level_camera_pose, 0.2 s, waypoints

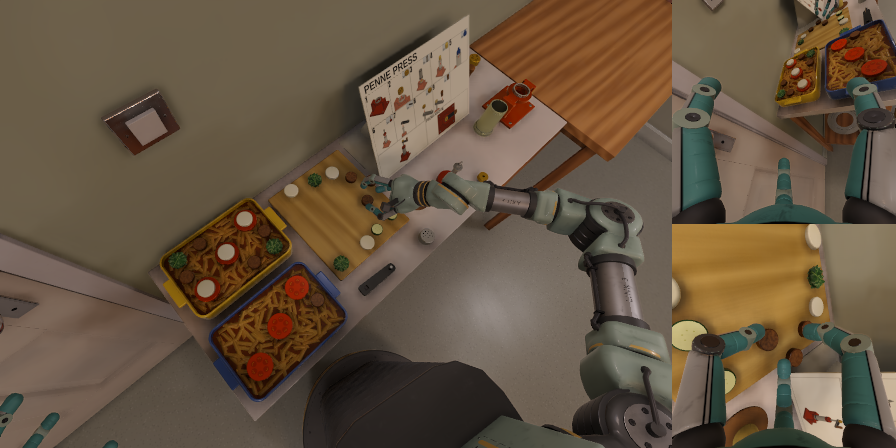R 152 778 406, -62 71 34, 11 -35 93, 50, tips 0 -33 147, 29 16 146, -29 17 146. L -370 593 -92, 35 34 87, 91 9 -41, 142, tips 0 82 147, 71 -41 147, -71 -41 147. Base. Camera 840, 7 92 38, 100 -7 0
R538694352438571534511465593050t500500500i500500500m500500500 L408648227535534587591509459142t500500500i500500500m500500500 B500500500

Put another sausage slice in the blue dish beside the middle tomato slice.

R537698352438571534511465593050
